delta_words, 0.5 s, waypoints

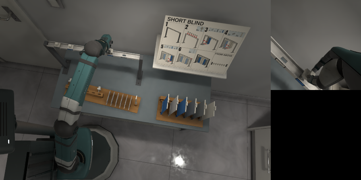R -130 917 494, 16 99 0, 16 -2 99, 3, tips 15 33 124, 16 58 126, 7 45 65. Base. Camera 1316, 1 96 27, 100 -1 0

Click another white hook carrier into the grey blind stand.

R right 1 down 13 tipaway 0 close 3t500506498i501493498m500500500 B500500500
